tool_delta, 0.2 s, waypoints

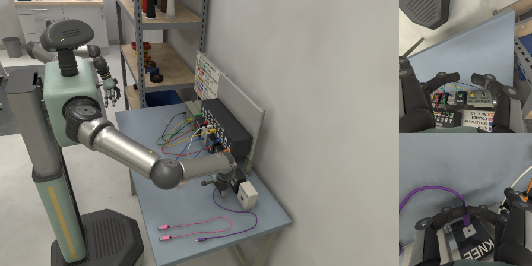R 173 988 923, 3 90 44, -32 -41 85, 0, tips 0 -10 129, 23 77 145, 0 8 131, -23 77 145. L -444 866 1487, 36 92 -14, 15 9 98, 18, tips 0 19 129, 23 -101 131, 0 -17 130, -23 -96 135. Base. Camera 1020, 4 59 81, 100 -8 0

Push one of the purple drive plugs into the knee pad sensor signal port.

R497501500500504501500t500507496i500501500m500489493r500500500 L500500500t500499499i500497497m500500500r500495496 B500500500
